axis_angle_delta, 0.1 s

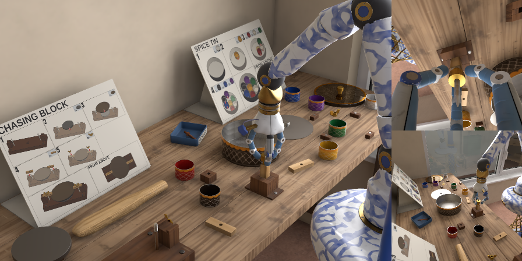R 445 86 115, 2 0 -100, 88 -48 2, 32, tips 0 -24 146, 21 12 146, -21 12 146. Base. Camera -612 959 941, 75 -45 -48, -52 -85 -1

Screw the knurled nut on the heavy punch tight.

position: 0.0 0.0 0.0; rotation: 0.00 0.01 1.00 29.5; gripper: 3.2; thumb: 0.0 0.1 -0.1; index: 0.0 0.0 0.0; middle: 0.0 0.0 0.0
